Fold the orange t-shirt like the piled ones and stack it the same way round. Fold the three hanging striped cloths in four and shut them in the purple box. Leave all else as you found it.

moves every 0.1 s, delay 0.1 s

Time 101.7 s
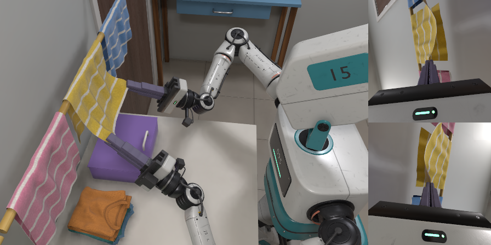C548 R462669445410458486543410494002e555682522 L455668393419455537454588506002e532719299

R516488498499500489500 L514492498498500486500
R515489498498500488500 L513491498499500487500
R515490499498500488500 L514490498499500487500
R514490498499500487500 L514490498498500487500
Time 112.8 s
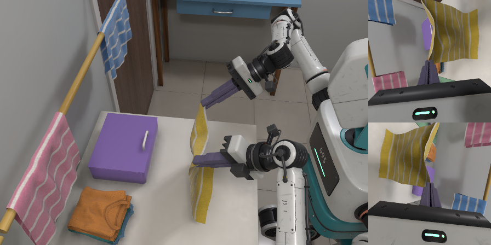C548 R516690440420558484440420508002e593667520 L509690387427558536560580492002e561690299

R476521503 L476521503500500499500
R475522503 L475522503
R475523503500500499500 L475523503
R475523504 L475524503
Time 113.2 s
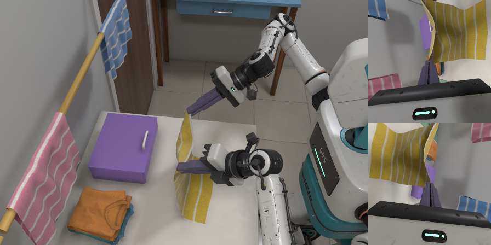C548 R503701442421559484439421508002e589671520 L496701388427559536560579492002e560696300

R475523503 L475523503
R476523503 L475522503500500499500
R476521503500500500500e491505496 L476522503
R477520503e492504496 L478520503
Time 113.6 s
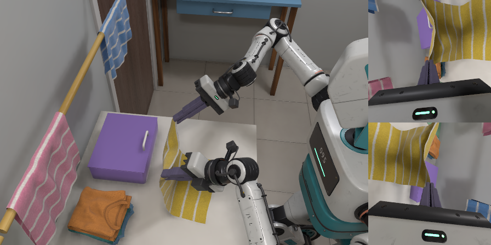C548 R493710443421559484439421508002e585675519 L486710390428560536561578492002e559702302

R479520503e491506496 L479519503
R480519503 L479519503
R480519503 L480518502
R481518503 L481518502
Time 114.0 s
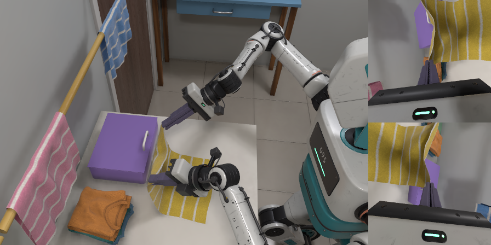C548 R484719445421559484439421508002e580678517 L477719391428560535561579492002e558706305

R483516502 L482517503
R489509501 L489510501
hold
L501499500
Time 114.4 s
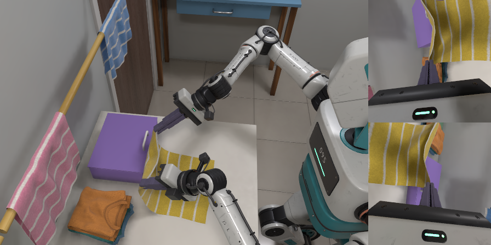C548 R479723445421559484439421508002e578680516 L472723391428560536561579492002e557708307

hold
hold
hold
hold
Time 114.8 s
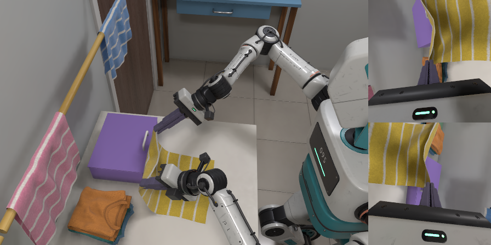C548 R479723445421559484439421508002e578680516 L472723391428560536561579492002e557708307

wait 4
R499500498 L500500498 B501500499
R499500496500499499500 L500500496500499500500 B501500496
R499501495 L500500495 B500500492
R499500494500499500500 L500500494500499500500 B499500488
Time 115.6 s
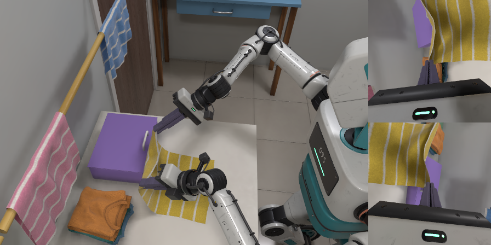C548 R479723446421560485439421508002e578679516 L472723392428559536561579492002e556708307

R498500492500498500500 L500500491500498500500 B500500485
R496500489500498500500 L500500487 B500500483
R495500485500498500500 L500500484500498500500 B500500481
R495500482500497500500 L501500482500497500500 B500500479
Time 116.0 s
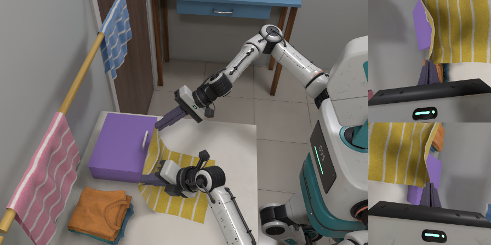C548 R480723450421560487439421510002e582679516 L472723396429559538560579490002e553709308

R495500481500496500500e491495490 L501500480500496499500 B500500479
R494500480500496500500 L501501479500496499500 B500500480
R494499478500496500500 L501500478500496500500e507497484 B500500481
R493501479500496500500 L500500478500496500500 B500500482
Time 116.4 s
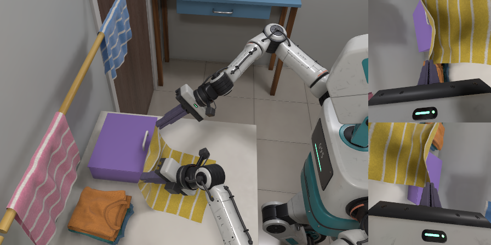C548 R481723450421560487439421510002e584677515 L472723397429559538561579490002e550709307

R494500481499497500500 L500500479499497499500 B500500484
R495500482499497500500 L501500481499497499500 B500500487
R495500483500497500500 L500500483500497500500 B500500491
R496500486500497500500 L500501486500497500500 B500500495
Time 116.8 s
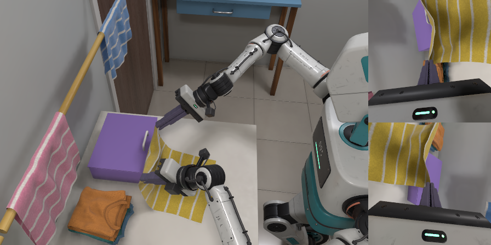C548 R480723449421560486439421509002e585677513 L472723395429560537561579490002e549708306

R497500489500498500500 L500501489500498500500
R497500492500499500500 L500500491
R498500494500499500500 L500500493500499500500
R499500497
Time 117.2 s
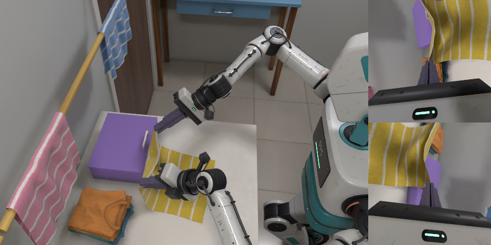C548 R479723445421560484439421508002e583677511 L472723392428559536561579492002e550709303

hold
L500500500
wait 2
R500500500
R502500500500500499500 L502500500500500499500
R506500499500500496500 L506500499500500496500
R511500498499500495500 L510500497500500495500
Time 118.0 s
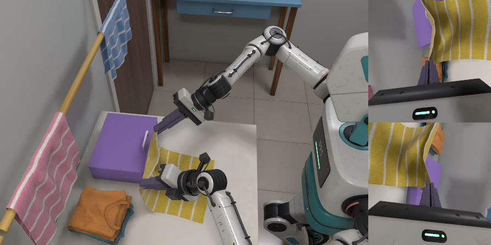C548 R480723445423561484437423508002e583677511 L473723391429561536563577492002e550708303

R517501498 L515501496499500497500
R521503498500500499500 L519503495
R523504497 L522505495500500499500
R525506496 L523506495
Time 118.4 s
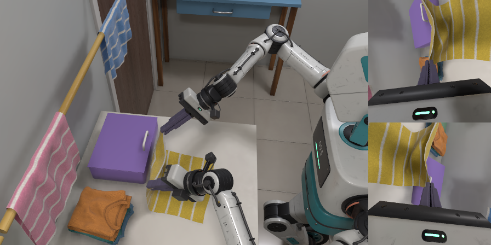C548 R487724444424563484435424509002e586677514 L480724389431563535565576491002e552708300

R525507497 L523507495
R525508497500500499500e508498506 L523508494
R526510497 L524510494
R526511496 L524511494
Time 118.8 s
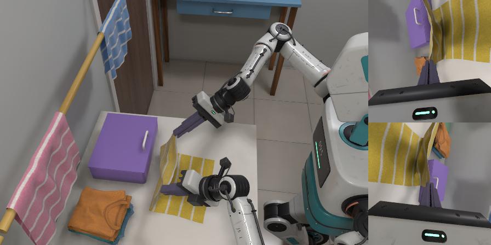C548 R499727443424563484435424509002e590677517 L490727387431563535565576492002e556710294

R524513497 L523512495
R523514497 L522514496
R523515497 L521516496
R522517497 L520517496
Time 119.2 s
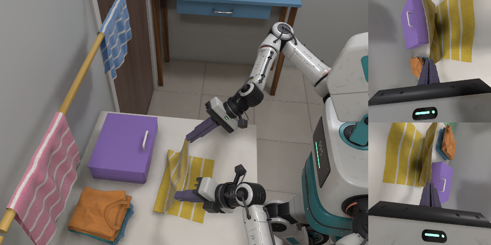C548 R510733441424563484435425509002e592680520 L500733385431563535565576492002e560713290

R521520497 L519519497
R520521498 L519520498
R518521498e499508501 L518520498
R517521498e498508500 L516521498
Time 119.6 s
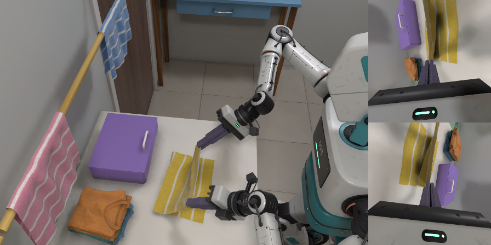C548 R519741440424563484435425509002e592684521 L509741383431563535565575492002e564716286

R515521498e497511500 L514522498
R514521498e497512501 L513521498
R512520498 L511520498
R509519498 L509519499
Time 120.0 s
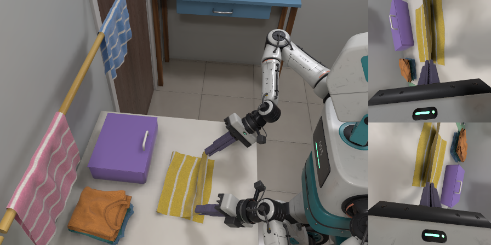C548 R526751439424563484435425509002e591690521 L515751382431563535565575492002e568720284

R507517499 L506516500
R504512500 L504512500
R502506500
L501502500
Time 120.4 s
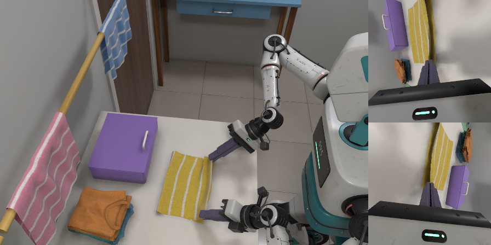C548 R528757439425564484435425509002e590693521 L518757382431563535565575491002e569723284

L500500500
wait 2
R499499500 L499499500
R496495501 L497495501
R493491501 L493491502
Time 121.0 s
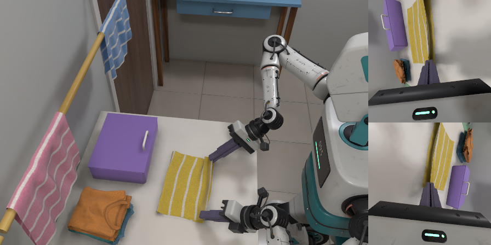C548 R527756439424563484435425509002e590693521 L517756382431563535565575492002e569722284

R488487502 L488487502e492491504
R482484502 L482484503e490489505
R476480504 L477481504
R472479504 L473479504
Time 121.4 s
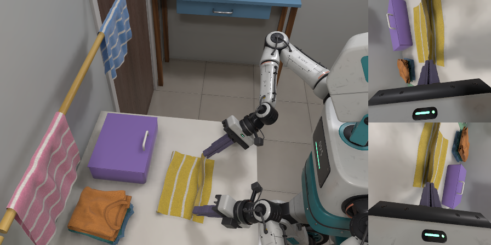C548 R520749440425564484435425509002e591688521 L510749384431564535565575491002e565718286

R471480505e499485495 L472480504
R471481505 L472482504
R472483505 L472483505
R473485505 L473484505
